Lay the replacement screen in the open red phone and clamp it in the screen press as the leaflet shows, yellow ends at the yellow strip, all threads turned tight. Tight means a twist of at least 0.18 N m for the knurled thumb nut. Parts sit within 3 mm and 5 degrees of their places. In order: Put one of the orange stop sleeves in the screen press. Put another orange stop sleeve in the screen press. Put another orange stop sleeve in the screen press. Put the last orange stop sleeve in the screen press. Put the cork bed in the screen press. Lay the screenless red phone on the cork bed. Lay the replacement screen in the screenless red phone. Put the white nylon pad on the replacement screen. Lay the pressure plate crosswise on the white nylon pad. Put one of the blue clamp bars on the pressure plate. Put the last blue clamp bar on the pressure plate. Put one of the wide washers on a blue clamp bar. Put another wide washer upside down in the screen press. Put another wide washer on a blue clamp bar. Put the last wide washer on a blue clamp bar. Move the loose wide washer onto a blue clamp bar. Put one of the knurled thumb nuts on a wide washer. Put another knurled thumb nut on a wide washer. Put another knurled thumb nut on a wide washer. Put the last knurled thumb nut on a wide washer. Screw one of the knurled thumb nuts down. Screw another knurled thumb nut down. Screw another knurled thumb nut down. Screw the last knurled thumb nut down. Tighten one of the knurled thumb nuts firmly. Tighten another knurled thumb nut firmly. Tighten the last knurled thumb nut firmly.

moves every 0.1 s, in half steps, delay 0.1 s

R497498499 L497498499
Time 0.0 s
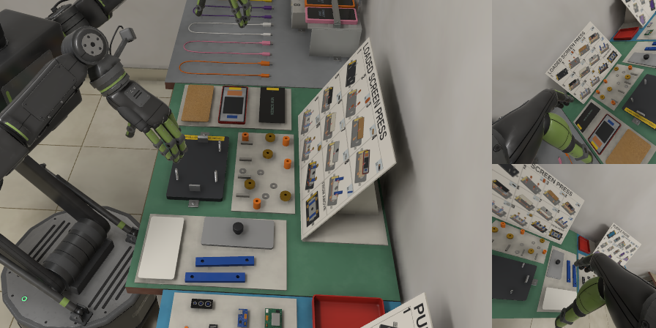C547 R462671432501600500592500461096t515488623i521606624m504606625r487607622l472604602e397644379 L491660527500600500408500539096t515512623i521394624m504394625r487393622l472396602e445655594

B501499505
B503495518
B505490535
B507486549
B509484559
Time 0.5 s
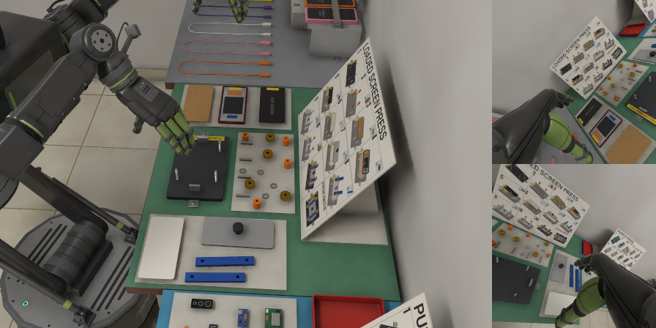C547 R466671437500600500595500468096t515488623i521606624m504606625r487607622l472604602e403644379 L489660534500600500405500532096t515512623i521394624m504394625r487393622l472396602e439655596

B510483564
B509483563
L498498501 B508485557
B507488547
B505491531
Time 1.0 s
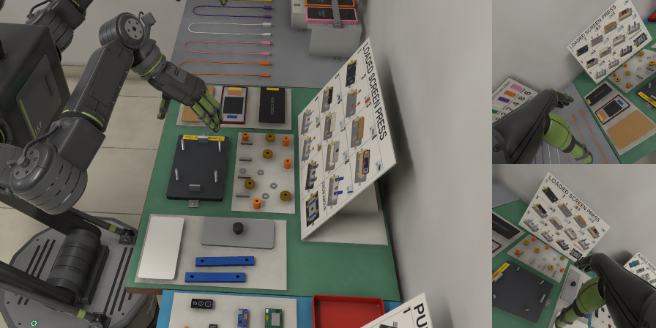C547 R477671452500600500600500490096t515488623i521606624m504606625r487607622l472604602e430644382 L477660551500600500400500509096t515512623i521394624m504394625r487393622l472396602e414655601

B502496514
hold
hold
hold
hold
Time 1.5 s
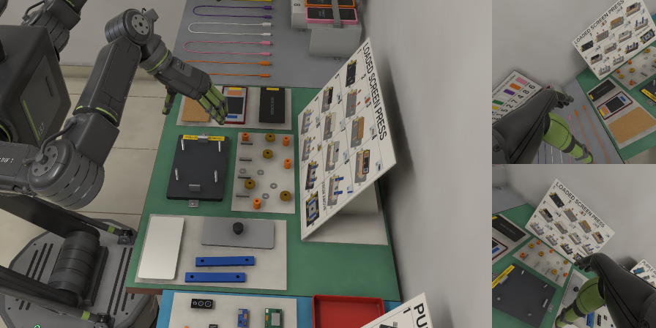C547 R479671455500600500600500494096t515488623i521606624m504606625r487607622l472604602e436644383 L474660554500600499400500505096t515512623i521394624m504394625r487393622l472396602e408655601

hold
R498498496
Ri501500500r500495501
Rm501500500r500472499l501485506
Ri502500500m502500500r501440477l505454502
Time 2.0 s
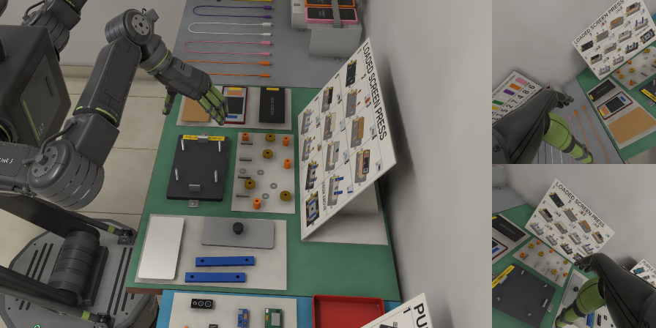C547 R479671454500600500600500494096t515488623i522605624m504606625r487603622l472604603e436644383 L475660554500600500400500505096t515512623i521394624m504394625r487393622l472396602e408655601

Rr502442452l507437477
Rr505468448l506454454
Rl504483460
Rr500500489l501499481
Rl500501494
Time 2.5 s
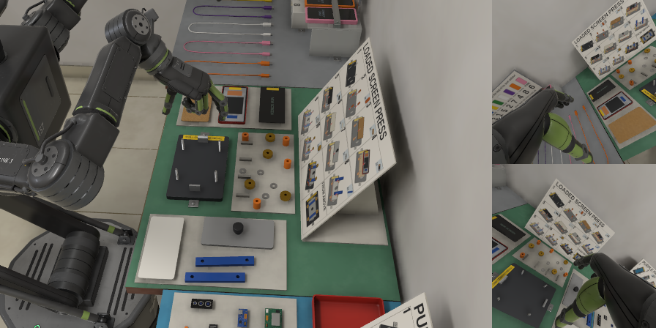C547 R479671455500600500600500494096t515488623i523606624m506606625r490540568l478538565e436644383 L475660554500600500400500505096t515512623i521394624m504394625r487393622l472396602e408655601

Rr500500499l501500496
Li501500500r500505501
Lm501500500r500528499l501515506
Li502500500m502500500r501560478l505546502
Lr502558452l507563477
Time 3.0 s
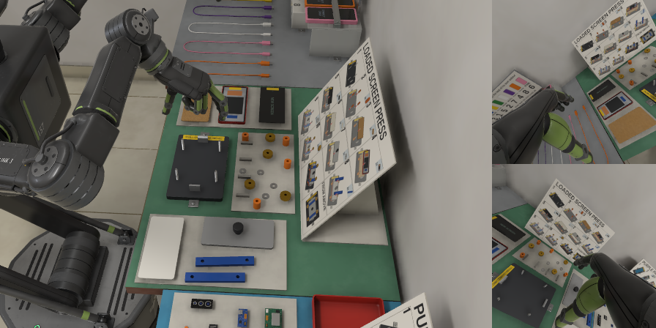C547 R479671455500600500600500494096t515488623i523606624m506606625r490540566l479539560e436644383 L475660554500600500400500505096t515512623i522395624m505394625r487413622l473405607e408655601

Lr504533448l506546454
Ll503517460
Ll501500479
hold
R504506495t500509501i500488501m500491500 L500506496497502499500t500491501i501512501m500509500r500500499l501500497
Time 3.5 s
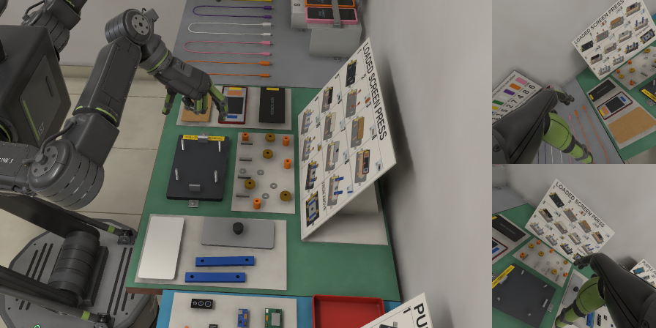C547 R479671455500600500600500494096t515488623i523606624m506606625r490540566l479539560e436644383 L475660554500600500400500505096t515512623i523394624m506394625r490460567l478461562e408655601

R518524488t500512501i500485501m500488500 L510530490491506500500t500488501i501515501m500512500
R531538481t500513501i501487500m500488500 L521558484484510504500t500487501i500513500m500512500
R537544480t500512500i501489500m500488500 L531580481478512505500t500488500i500511500m500512500l500500499
R537546480t500513500i500488500m500488500 L533590478474514503500t500487500i500512500m500512500
R534544479t500512500i500488500m500488500 L535594477474516503500t500488500i500512500m500512500
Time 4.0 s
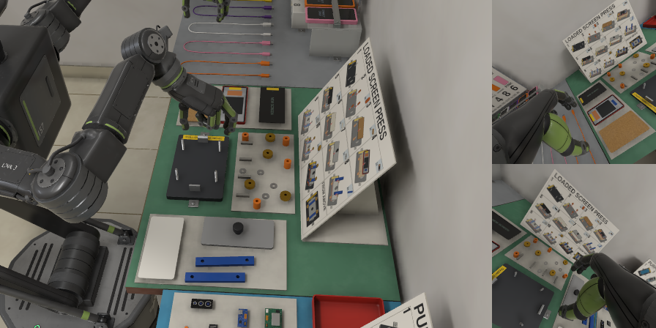C547 R486680451500600500600500494068t515505624i524586625m506589625r490540566l479539560e437649381 L480674550496599486401498514068t515495624i524414625m506411625r490460566l479461560e407661603

R534544479t500512500i500488500m500488500 L532588479475516504500t500488500i500512500m500512500
R536542478t500510500i500489500m501488500 L525570482479512502500t500490500i500511500m500512500
R536544478t500509500i500495500m501489500 L517548486487508500500t500491500i500505500m500511500
R535544481t500504500i500496500m500495500 L507520492493502499500t500496500i500504500m500505500
R535544481t500503500m500497500 L500502496t500497500m500503500
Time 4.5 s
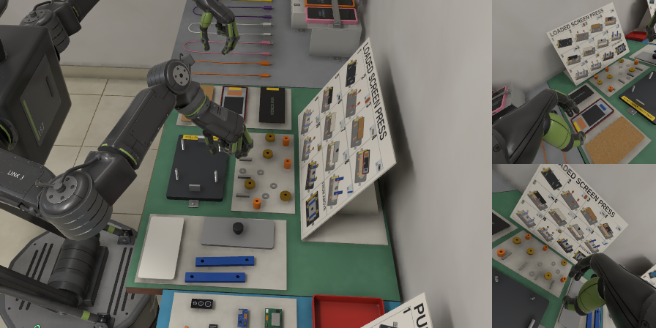C547 R497693446500600500600500494035t515521624i524571625m507571625r490540566l479539560e438657378 L487694545491595469403499525034t515479624i524429625m506429625r490460566l479461560e406668604

R534544479t500500499i500499500 Lt500500499i500501500
R534544479502500499500t500506499i499497499m500496499r500500499l500501499 Lt500494499i499503499m500504499r500500499l500500499
R537544480t500501500i500499500m500499500r500500499l500501500 Lt500499500i500501500m500501500r500499500l501500500
R535544481t500505499i500497499m500497499l500500499 Lt500494499i500503499m500502499r500500499l500500499
R533546482t500500501i500501500m500501500r500500501l500500501 Lt500500501i500499500m500499500r500500501l500500501
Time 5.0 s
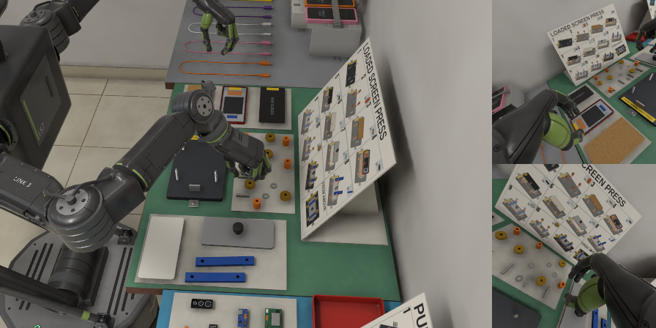C547 R509707440500600501600500494028t515525624i524567625m506568625r490540565l479539559e439666378 L488694545492595469403500524027t515475624i524433625m506432625r490460566l479461559e406668605

R528548485
R517552489
R508544494 Lt500501500
R501522497
hold
